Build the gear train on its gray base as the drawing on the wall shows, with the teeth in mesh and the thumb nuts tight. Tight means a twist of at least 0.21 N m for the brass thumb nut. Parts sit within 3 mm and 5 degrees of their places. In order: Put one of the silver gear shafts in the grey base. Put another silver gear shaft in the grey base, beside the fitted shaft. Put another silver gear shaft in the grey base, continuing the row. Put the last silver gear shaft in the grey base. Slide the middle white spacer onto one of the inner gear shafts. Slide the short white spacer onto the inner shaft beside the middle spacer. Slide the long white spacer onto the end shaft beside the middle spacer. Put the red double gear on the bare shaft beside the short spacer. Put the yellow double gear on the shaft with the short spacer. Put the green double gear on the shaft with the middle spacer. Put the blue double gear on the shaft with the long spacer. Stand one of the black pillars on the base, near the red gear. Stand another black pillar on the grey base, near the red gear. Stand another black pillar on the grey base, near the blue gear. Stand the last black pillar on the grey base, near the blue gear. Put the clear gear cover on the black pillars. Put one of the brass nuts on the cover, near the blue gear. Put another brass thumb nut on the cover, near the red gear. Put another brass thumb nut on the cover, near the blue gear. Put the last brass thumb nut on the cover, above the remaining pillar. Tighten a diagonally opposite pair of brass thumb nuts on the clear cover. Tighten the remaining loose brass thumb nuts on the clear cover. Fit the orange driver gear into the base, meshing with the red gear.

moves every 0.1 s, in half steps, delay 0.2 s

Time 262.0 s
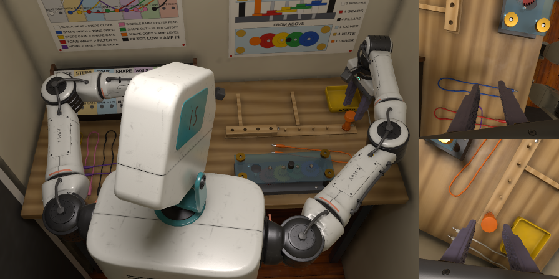C555 R599768458500600500463500593052e589701383 L471760426500600500540500408036e394697418

L431494542500474503500
L450496530500482500500
L468498519500490500500
L485498510501496501500
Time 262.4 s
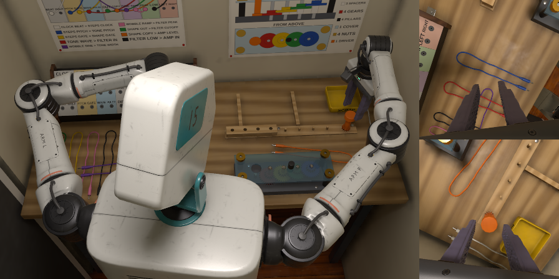C555 R599768458500600500463500593052e589701383 L455758436500600500559500419036e382698413

hold
hold
hold
R500506500500504500500
